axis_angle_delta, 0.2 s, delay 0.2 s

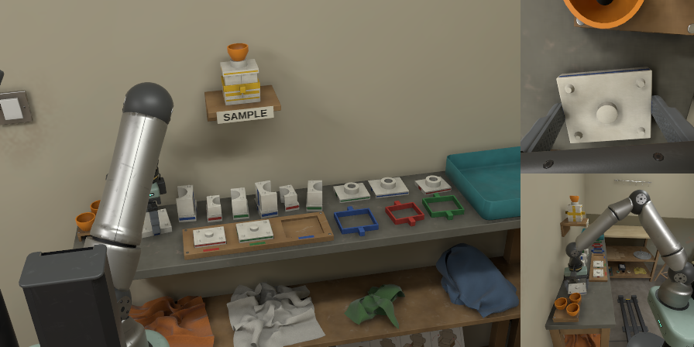R 546 -71 23, 0 0 -100, 99 16 0, 95. Base. Camera -901 -216 936, 87 -9 -49, -14 -99 -6

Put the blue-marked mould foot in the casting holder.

position: -1.4 -0.3 1.9; rotation: 0.00 0.01 -1.00 3.2; gripper: 8.6
